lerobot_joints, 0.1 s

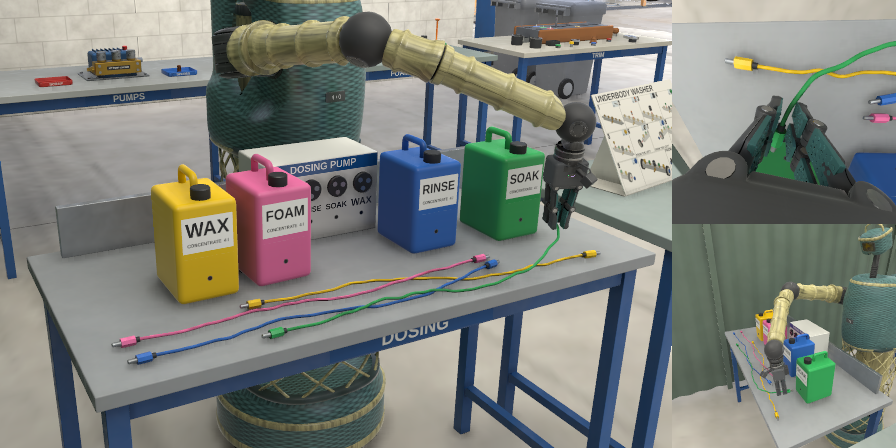R joints 102 -4 57 62 126 71 73, 828 211 92, -13 4 -99, -33 -94 1, 16. Torso joints 694. Base. Camera 2030 -1114 719, -80 49 -35, 52 85 1
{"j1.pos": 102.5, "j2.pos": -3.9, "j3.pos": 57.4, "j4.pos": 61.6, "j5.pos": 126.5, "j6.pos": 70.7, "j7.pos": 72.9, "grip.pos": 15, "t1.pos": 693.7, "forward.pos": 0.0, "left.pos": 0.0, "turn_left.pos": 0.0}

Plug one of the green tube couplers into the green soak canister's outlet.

{"j1.pos": 101.5, "j2.pos": -4.1, "j3.pos": 57.8, "j4.pos": 62.9, "j5.pos": 124.5, "j6.pos": 70.7, "j7.pos": 65.9, "grip.pos": 0, "t1.pos": 693.7, "forward.pos": 0.0, "left.pos": 0.0, "turn_left.pos": 0.0}
